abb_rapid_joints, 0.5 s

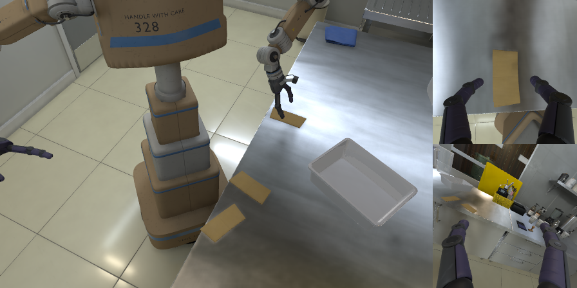R joints -34 67 10 79 -5 61 118, 371 -480 1074, 73 68 -7, 64 -65 42, 126, tips 0 -74 146, 0 74 147. L joints -2 74 -67 128 7 -71 -153, 198 429 859, 33 31 -89, 69 -73 0, 86, tips 0 55 147, 0 -47 147. Torso joints 623. Camera 1054 -179 1809, -61 22 -76, 33 94 1
T_ROB_R: MoveAbsJ [-33.7,67.3,9.6,78.8,-5.4,60.6,118.1], vmax, fine, tool0;
T_ROB_R: g_MoveTo 126.1;
T_ROB_R: Set_thumb [0.0,-74.4,146.1];
T_ROB_R: Set_index [0.0,73.6,146.7];
T_ROB_L: MoveAbsJ [-2.0,73.5,-66.7,128.3,7.0,-71.5,-152.7], vmax, fine, tool0;
T_ROB_L: g_MoveTo 85.5;
T_ROB_L: Set_thumb [0.0,54.7,146.9];
T_ROB_L: Set_index [0.0,-47.5,147.0];
Set_torso [623.2];

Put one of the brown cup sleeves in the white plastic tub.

T_ROB_L: MoveAbsJ [-1.3,70.2,-68.0,121.6,8.4,-67.7,-154.5], vmax, fine, tool0;
T_ROB_L: g_MoveTo 86.8;
T_ROB_L: Set_thumb [0.0,52.3,146.3];
T_ROB_L: Set_index [0.0,-51.2,146.9];
